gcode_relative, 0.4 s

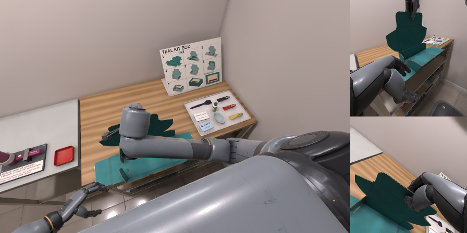R 452 18 1105, 7 1 -100, 100 -1 7, 0, tips 18 45 120, 25 59 124, 6 60 123, -14 60 122. L 255 245 935, -16 -53 -83, -89 43 -11, 62, tips 17 -8 124, 27 -86 125, 6 -86 125, -16 -86 121. Base. Camera 115 -26 1612, 51 -20 -84, -36 -93 0

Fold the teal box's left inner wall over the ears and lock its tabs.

T2 G91 G1 X-12.6 Y20.3 Z-68.0 A-10.1 B9.5 C7.3 S67.0
T2 M100 (thumb) 0.0 1.4 0.0
